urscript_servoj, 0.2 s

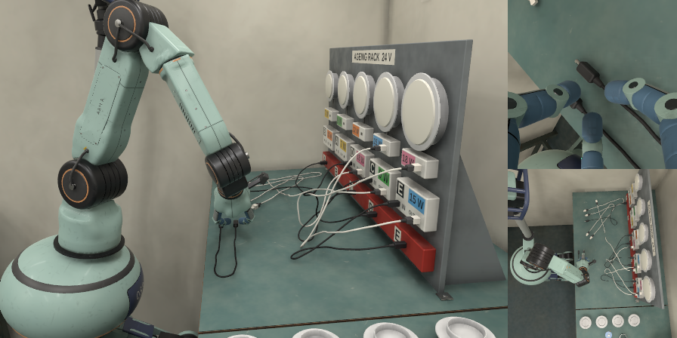R joints 26 8 132 -130 -62 -151, 299 15 847, 3 66 -75, -4 -75 -67, 23, tips 0 -20 147, 17 10 147, -17 10 146. Torso joints 128. Base. Camera 294 -920 1252, 6 96 -29, 100 -8 -4
servoj([0.4609, 0.1386, 2.2983, -2.2656, -1.0838, -2.6415])
rq_move(213)
set_thumb([0.000, -0.020, 0.147])
set_index([0.017, 0.010, 0.147])
set_middle([-0.017, 0.010, 0.146])
set_torso([0.128])
set_base([0.000, 0.000, 0.0000])

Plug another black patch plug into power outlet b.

servoj([0.4581, 0.1392, 2.3009, -2.2626, -1.0798, -2.6429])
rq_move(212)
set_middle([-0.018, 0.010, 0.147])
set_base([0.000, 0.000, 0.0001])
